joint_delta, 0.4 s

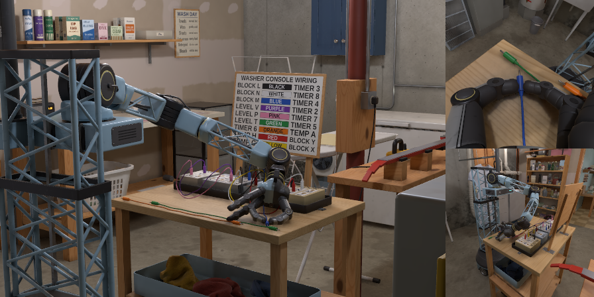R joints -14 103 -69 89 -135 -71 3, 434 -414 10, -78 -27 -57, -41 90 14, 6, tips 0 -14 158, 30 124 157, 0 15 160, -30 126 156. Torso joints 680. Base. Camera -1437 -1426 607, 83 53 -16, 53 -85 -1

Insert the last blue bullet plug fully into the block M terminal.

R498497498504497497498494t500519487i500493506m500470479r500493506
